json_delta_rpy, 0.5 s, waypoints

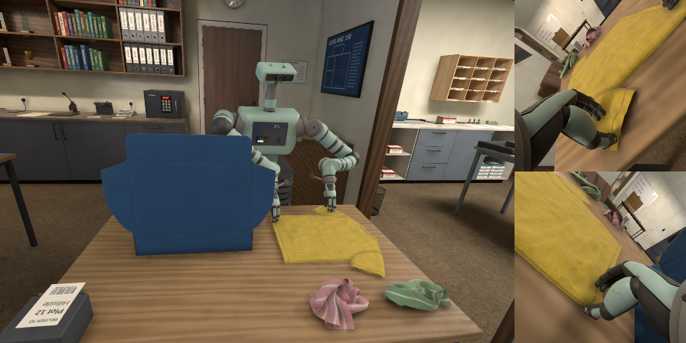R 469 -24 13, 1 0 -100, 100 -1 1, 33, tips 13 17 105, 18 62 105, 3 63 105. L 394 251 14, 0 0 -100, -100 0 0, 33, tips 13 -16 105, 18 -62 105, 4 -62 105. Base. Camera 1380 -241 566, -93 14 -35, 13 99 5

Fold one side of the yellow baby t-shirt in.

{"right": {"position": {"x": 5.9, "y": 0.1, "z": -2.5}, "rotation": {"roll": 0.1, "pitch": 0.6, "yaw": 0.0}, "grip": 0.22, "thumb": {"thumb_x": 0.1, "thumb_y": 8.1, "thumb_z": 0.0}, "index": {"index_x": -0.1, "index_y": -8.5, "index_z": 0.0}, "middle": {"middle_x": 0.0, "middle_y": -8.1, "middle_z": -0.3}}, "left": {"position": {"x": 6.4, "y": -0.1, "z": -1.6}, "grip": 0.22, "thumb": {"thumb_x": -0.1, "thumb_y": -8.2, "thumb_z": 0.1}, "index": {"index_x": 0.0, "index_y": 9.4, "index_z": 0.1}, "middle": {"middle_x": 0.0, "middle_y": 9.0, "middle_z": 0.0}}, "base": {"forward": 0.0, "left": -0.1, "turn_left": 0.0}}
